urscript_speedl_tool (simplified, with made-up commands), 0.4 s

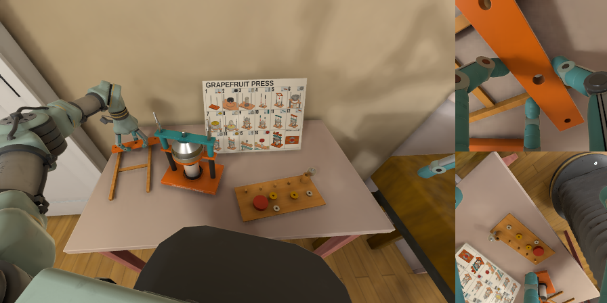R 423 259 148, 0 100 0, -88 0 -48, 142, tips 0 -82 147, 71 41 147, -71 41 147. L -398 553 555, 0 100 0, -32 -1 95, 51, tips 0 33 152, 29 -17 146, -31 -16 146. Base. Camera 599, 0 73 68, 100 0 0

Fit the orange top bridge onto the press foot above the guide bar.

right: speedl(in_tool([0.002, 0.000, 0.000, 0.00, 0.00, 0.00]), a=5)
right: rq_move(0)
right: set_thumb([0.000, 0.000, 0.000])
right: set_index([0.000, 0.000, 0.000])
right: set_middle([0.000, 0.000, 0.000])
left: speedl(in_tool([-0.137, -0.102, -0.200, 0.00, 0.00, 0.19]), a=5)
left: rq_move(190)
left: set_thumb([0.000, 0.000, 0.000])
left: set_index([0.000, 0.000, 0.000])
left: set_middle([0.000, 0.000, 0.000])
set_base([0.000, 0.000, 0.000])
